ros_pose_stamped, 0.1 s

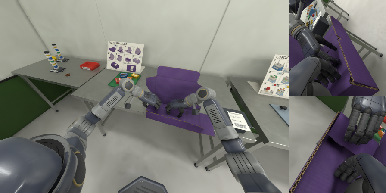R 539 -42 818, 2 0 -100, 13 99 0, 52, tips 14 12 125, 21 79 125, 3 80 125, -13 81 121, -28 83 109. L 523 109 854, 31 -6 -95, -4 100 -8, 48, tips 17 -18 124, 21 -81 125, 4 -82 125, -13 -85 121, -27 -87 109. Base. Head 17 43. Camera 107 27 1337, 70 22 -68, 29 -96 0
right_pose: {position: {x: 0.5388, y: -0.0416, z: 0.8176}, orientation: {x: 0.068, y: 0.998, z: -0.001, w: 0.008}}
right_gripper: {position: 0.0520}
right_thumb: {thumb_x: 0.0141, thumb_y: 0.0123, thumb_z: 0.1250}
right_index: {index_x: 0.0210, index_y: 0.0790, index_z: 0.1253}
right_middle: {middle_x: 0.0034, middle_y: 0.0797, middle_z: 0.1254}
right_ring: {ring_x: -0.0127, ring_y: 0.0810, ring_z: 0.1215}
right_little: {little_x: -0.0276, little_y: 0.0827, little_z: 0.1095}
left_pose: {position: {x: 0.5229, y: 0.1086, z: 0.8536}, orientation: {x: -0.024, y: 0.987, z: -0.035, w: 0.157}}
left_gripper: {position: 0.0480}
left_thumb: {thumb_x: 0.0166, thumb_y: -0.0183, thumb_z: 0.1242}
left_index: {index_x: 0.0209, index_y: -0.0806, index_z: 0.1252}
left_middle: {middle_x: 0.0044, middle_y: -0.0821, middle_z: 0.1247}
left_ring: {ring_x: -0.0126, ring_y: -0.0850, ring_z: 0.1213}
left_little: {little_x: -0.0275, little_y: -0.0872, little_z: 0.1091}
base: {forward: 0.0000, left: 0.0000, turn_left: 0.000}
head: {pan: 0.299, tilt: 0.744}

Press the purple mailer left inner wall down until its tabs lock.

right_pose: {position: {x: 0.5373, y: -0.0449, z: 0.7980}, orientation: {x: 0.068, y: 0.998, z: 0.000, w: -0.001}}
right_gripper: {position: 0.0366}
right_thumb: {thumb_x: 0.0191, thumb_y: 0.0163, thumb_z: 0.1250}
right_index: {index_x: 0.0212, index_y: 0.0751, index_z: 0.1252}
right_middle: {middle_x: 0.0041, middle_y: 0.0812, middle_z: 0.1255}
right_ring: {ring_x: -0.0123, ring_y: 0.0806, ring_z: 0.1215}
right_little: {little_x: -0.0274, little_y: 0.0823, little_z: 0.1094}
left_pose: {position: {x: 0.5496, y: 0.1062, z: 0.8428}, orientation: {x: -0.014, y: 0.979, z: -0.073, w: 0.190}}
left_gripper: {position: 0.0598}
left_thumb: {thumb_x: 0.0142, thumb_y: -0.0083, thumb_z: 0.1242}
left_index: {index_x: 0.0208, index_y: -0.0821, index_z: 0.1252}
left_middle: {middle_x: 0.0045, middle_y: -0.0811, middle_z: 0.1255}
left_ring: {ring_x: -0.0128, ring_y: -0.0822, ring_z: 0.1213}
left_little: {little_x: -0.0275, little_y: -0.0850, little_z: 0.1091}
base: {forward: 0.0001, left: -0.0001, turn_left: 0.000}
